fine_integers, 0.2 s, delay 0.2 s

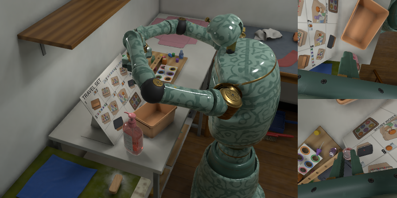R 550 -103 987, -1 1 -100, 54 84 0, 16. L 505 131 1081, -1 0 -100, -98 21 1, 0. Base. Camera 129 1211 1898, 22 -75 -63, -96 -27 -2
55015,-10271,98655,-8769,-30038,-88,1575,50534,13128,108117,19734,-24394,-125,0,0,0,0

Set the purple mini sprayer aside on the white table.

55002,-10271,98670,-8769,-30044,-79,0,50533,13131,108127,19736,-24392,-125,0,-1389,-8789,-760
